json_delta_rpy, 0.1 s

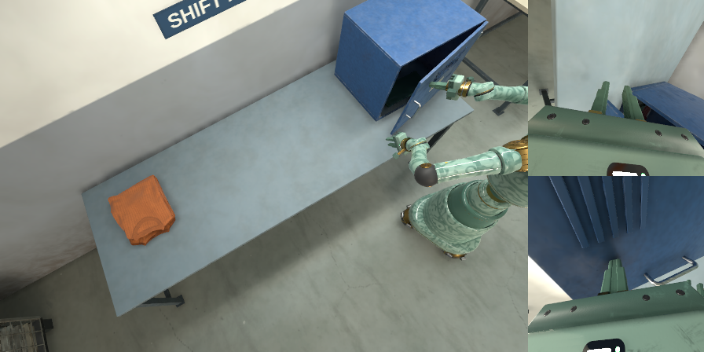R 525 251 362, 75 58 -34, -27 -20 -94, 0. L 423 437 96, 64 17 -75, 72 20 66, 24. Base. Camera -163 1178 1547, 40 -2 -92, -30 -95 -11

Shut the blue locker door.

{"base": {"forward": 3.0, "left": 1.6, "turn_left": 0.0}}
